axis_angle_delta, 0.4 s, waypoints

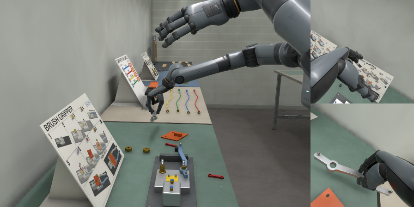R 603 -600 117, -1 0 -100, 96 -27 -2, 10, tips 16 34 123, 25 60 125, 6 61 124, -13 42 57. L 538 2 501, 49 -68 -55, -80 -60 4, 96, tips 17 13 122, 29 -106 123, 6 -107 125, -18 -107 121. Base. Camera 599 853 505, 0 -97 -23, -100 0 0

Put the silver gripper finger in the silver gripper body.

right position: -1.1 15.1 0.3; rotation: -0.39 -0.92 -0.04 22.6; gripper: 0.0; thumb: 0.4 2.7 -1.2; index: -0.1 -1.5 -0.6; middle: 0.0 -1.3 -0.6; ring: 0.0 -0.1 0.0
left position: 0.2 0.0 -0.1; rotation: 0.03 0.98 0.21 0.1
base: 0.0 0.0 0.0
